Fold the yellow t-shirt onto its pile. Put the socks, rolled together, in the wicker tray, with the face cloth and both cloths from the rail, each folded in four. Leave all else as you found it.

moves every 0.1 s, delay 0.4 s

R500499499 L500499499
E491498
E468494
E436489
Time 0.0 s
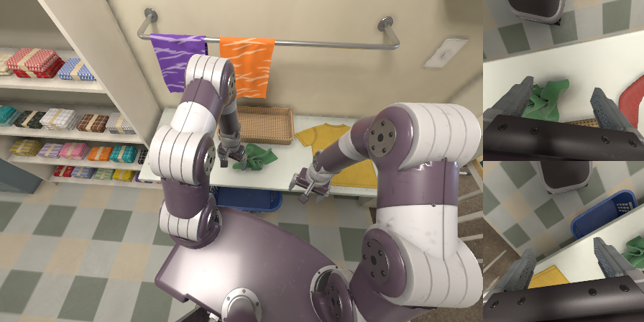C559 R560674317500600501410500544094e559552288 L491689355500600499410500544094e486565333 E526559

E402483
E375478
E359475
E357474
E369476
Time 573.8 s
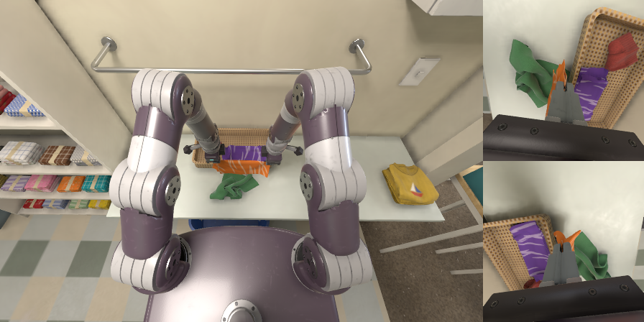C557 R532680362497599515500515401003e539560322 L475679362503599515499485599003e468560321 E500557

hold
hold
R501507499501500500500 L502506499501500500500
R502514500502500500500 L503514500502501500500
R502517500503500501500 L503518501503501500500
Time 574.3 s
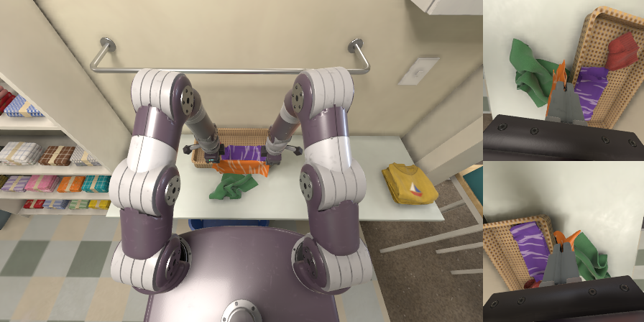C557 R531680362497599515500515401003e538560322 L474679362503599515499485599003e467560321 E500557

R501516500503500501500 L502517501
R501516500503500500500 L501516501503500499500
R501516501504500500500 L500515501504500499500
R500515502504500501500e500508506 L500514502504501499500e500515503
R500513503504500501500e499513507 L500513503504501499500
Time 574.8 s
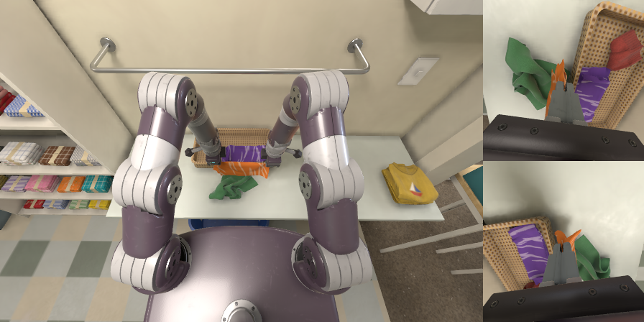C557 R531685362497598517500517402003e538563325 L475684362503598517500483598003e467564324 E500557

R500510506503500501500 L500510505503500500500
R500507509503500500500 L500507509503500500500
R500505513503500500500 L500506513503500500500
R500504516503500500500 L500504516503500500500
R500503519503500500500 L500503518503500500500
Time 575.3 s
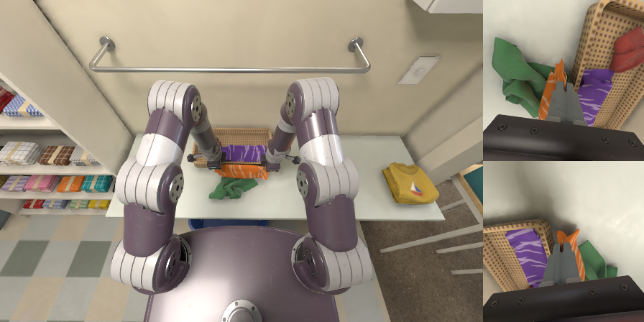C557 R532692363496597523500523403003e537570329 L475692364505597523501477597003e468570327 E500557

R500503519503500500500 L500503519504500500500
R500503519504500500500 L500503519504500500500
R500503519504500500500 L500502520504500500500
R500503520504499500500e501506504 L500503520503500500500e498514501
R500503521503500500500 L500503520504500500500
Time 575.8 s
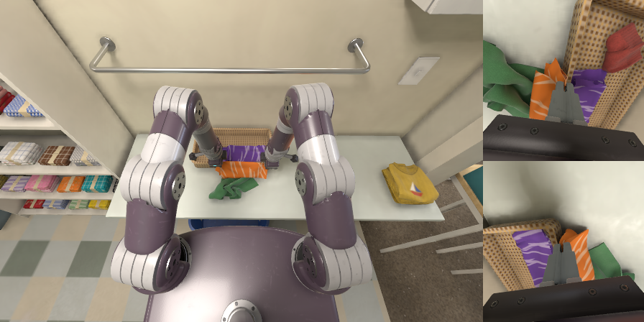C557 R532696371496596528500528404003e538575332 L475695371505596527501473596003e468575330 E500557

R500503522504500501500 L500502521504500500500
R500503522505500501500 L500502522504500500500
R500503522505500500500 L500504522504500500500
R500503522504500500500 L500503522505500500500
R500503520504500500500 L499503519505500500500
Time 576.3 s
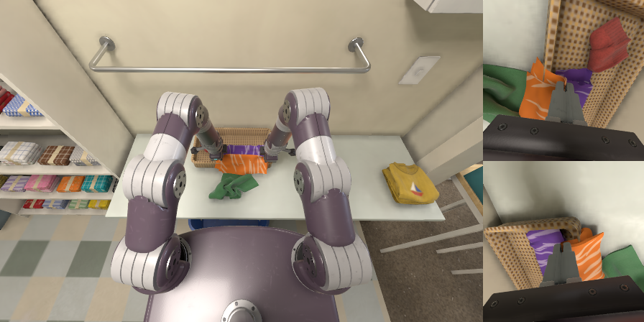C557 R532698382496594533500533406003e538580334 L475697382506594533501467594003e467581332 E500557

R500504517505500500500 L499504516505499500500
R500505513 L500505513504500500500
R501506509503500500500 L500506510503500500500
R500507508 L500506508
R500508506502500500500 L500508506502500500500
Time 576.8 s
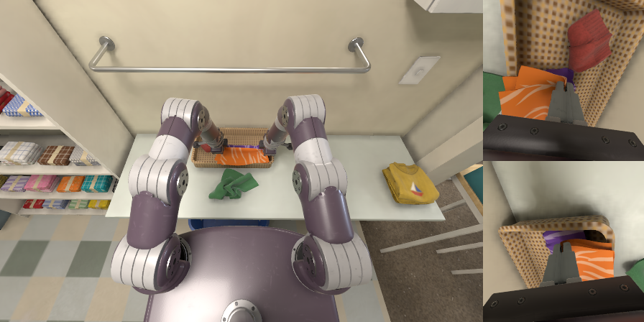C557 R532700394495592539500539408003e539586337 L475699394506592539501461592003e466587335 E500557

R500507505502500500500 L500508505502500500500
R500507504502500500500 L500508504502500500500
R500507503 L500506503502500500500
R500507503502500500500 L500506502
R500506502 L500506502501500500500
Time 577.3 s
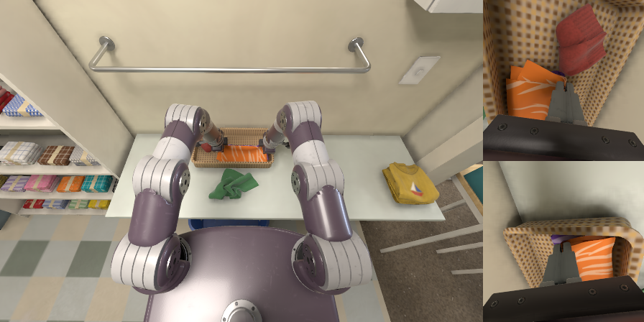C557 R532704400495590543500543410003e539592338 L475703400507590543501457590003e466593336 E500557

R500506501e500506502 L500506502501500500500e500512498
R500505501501500500500e499505501 L500506501502500500500e500512497
R500505501e501505501 L500505500e500510497
Le500506499
hold
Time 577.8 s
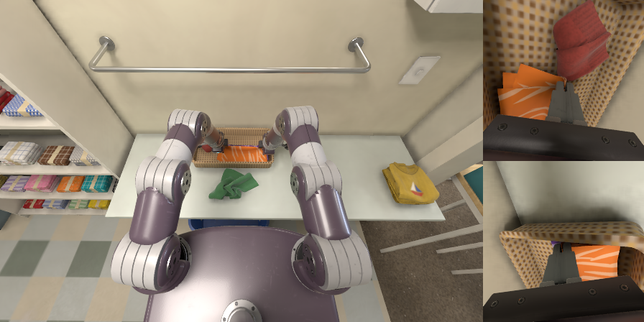C557 R532709402495589546500546411003e539597339 L475708402507589545500455589003e466598337 E500557

hold
R500498500501500500510 L500498500500500500510
R500498502500500500514 L500497502500500500514
R500497503 L501497503
R500497503500500500507 L501497503500500500507
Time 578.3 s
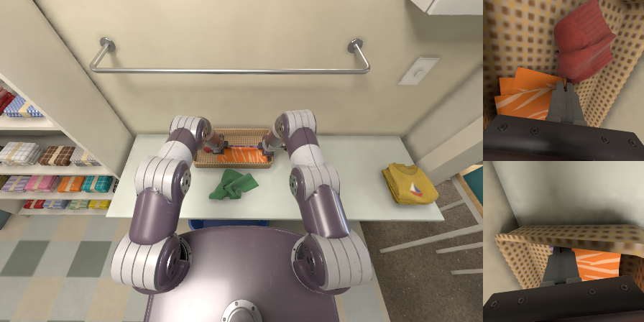C557 R532712403495588546500546411003e539601340 L475711403507588546500453588003e466603336 E500557

R500497502 L500497503
R500497502 L500497502
hold
hold
R499499502 L502499502
